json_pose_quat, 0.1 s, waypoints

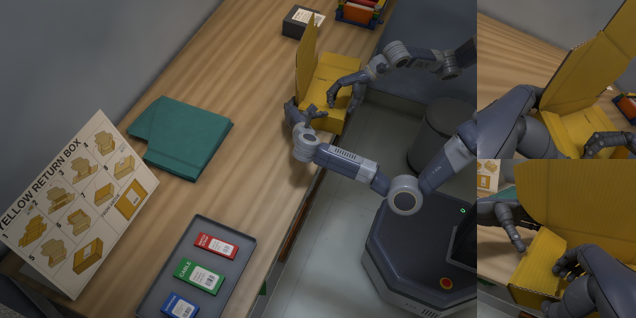R 495 56 862, 0 53 -85, 100 3 2, 46, tips 15 17 125, 21 77 125, 4 78 125, -12 78 122, -27 80 109. L 584 124 887, -22 -91 -34, -98 20 9, 96, tips 15 12 123, 21 -106 124, 4 -106 125, -12 -107 121, -28 -104 102. Base. Camera 312 1185 2008, 27 -54 -79, -90 -44 -1
{"right": {"position": [0.495, 0.056, 0.862], "rotation": [0.193, -0.667, -0.692, -0.199], "gripper": 0.046, "thumb": [0.015, 0.017, 0.125], "index": [0.021, 0.077, 0.125], "middle": [0.004, 0.078, 0.125], "ring": [-0.012, 0.078, 0.122], "little": [-0.027, 0.080, 0.109]}, "left": {"position": [0.584, 0.124, 0.887], "rotation": [0.467, 0.535, -0.620, 0.334], "gripper": 0.096, "thumb": [0.015, 0.012, 0.123], "index": [0.021, -0.106, 0.124], "middle": [0.004, -0.106, 0.125], "ring": [-0.012, -0.107, 0.121], "little": [-0.028, -0.104, 0.102]}, "base": [0.000, 0.000, 0.000]}

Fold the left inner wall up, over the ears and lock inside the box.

{"right": {"position": [0.496, 0.056, 0.861], "rotation": [0.194, -0.667, -0.692, -0.199], "gripper": 0.043, "thumb": [0.016, 0.020, 0.125], "index": [0.021, 0.077, 0.126], "middle": [0.004, 0.077, 0.125], "ring": [-0.012, 0.077, 0.122]}, "left": {"position": [0.585, 0.131, 0.884], "rotation": [0.477, 0.511, -0.640, 0.318], "index": [0.021, -0.105, 0.124]}, "base": [0.000, 0.000, 0.001]}
